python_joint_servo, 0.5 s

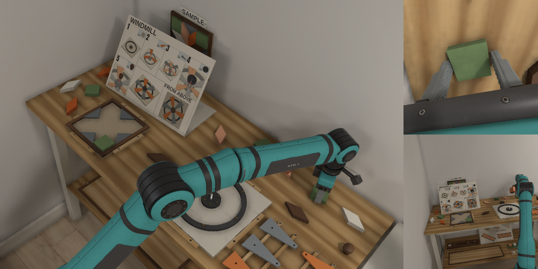R joints 12 36 64 0 80 -131, 978 -190 22, 0 0 -100, -87 -49 0, 59. Camera 74 -638 1176, 45 54 -71, 81 -59 7
arm.servo_j([0.205, 0.622, 1.112, 0.003, 1.399, -2.290])
arm.gripper.move(0.059)

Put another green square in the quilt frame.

arm.servo_j([0.204, 0.620, 1.085, 0.004, 1.431, -2.289])
arm.gripper.move(0.047)
